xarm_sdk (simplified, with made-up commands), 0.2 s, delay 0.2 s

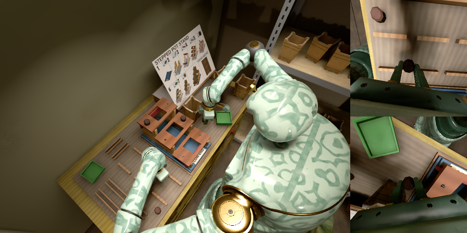R 382 -161 898, 4 1 -100, -61 80 -2, 28. L 392 221 872, 0 0 -100, 99 -15 0, 28. Base. Camera 148 371 1739, 37 -44 -82, -79 -61 -3
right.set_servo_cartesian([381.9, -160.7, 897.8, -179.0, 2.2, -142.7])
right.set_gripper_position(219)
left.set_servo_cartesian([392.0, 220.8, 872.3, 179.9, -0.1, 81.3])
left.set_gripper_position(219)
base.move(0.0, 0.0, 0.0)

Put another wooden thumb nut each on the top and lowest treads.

right.set_servo_cartesian([404.9, -149.4, 961.3, -179.1, 0.1, -98.8])
right.set_gripper_position(0)
left.set_servo_cartesian([381.5, 174.8, 897.5, 180.0, 0.0, 123.2])
left.set_gripper_position(0)
base.move(-0.1, -0.1, 0.0)
